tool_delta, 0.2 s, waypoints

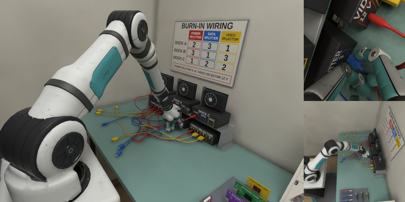R 179 479 885, 49 82 29, -84 53 -7, 39, tips 0 28 100, 15 -5 147, 16 22 108, -16 22 108, -25 -2 145. Base. Camera 1305, 2 36 93, 100 -6 0

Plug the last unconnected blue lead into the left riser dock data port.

R500496498500500500499t500500500i500499500m500500500r500500500l507490502 B500500500
